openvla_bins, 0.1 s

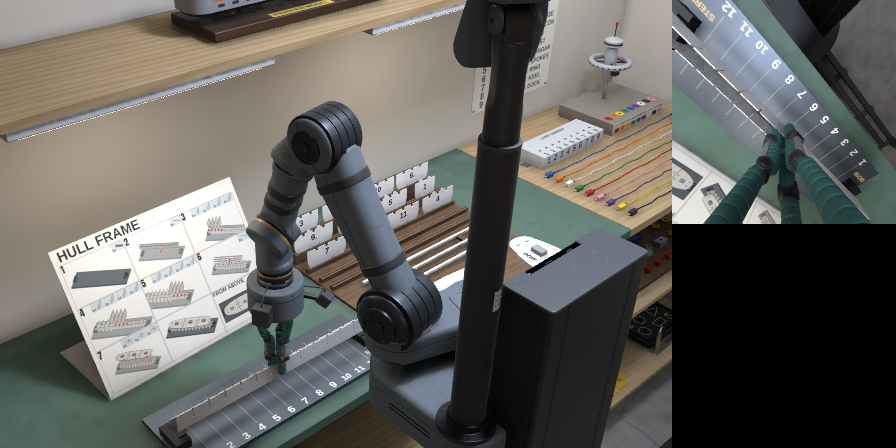R -108 264 1578, -1 85 53, 65 41 -64, 6. Base. Camera 1125, 1 -85 -53

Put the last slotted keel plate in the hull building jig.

128 130 129 128 128 128 0 128 128 128
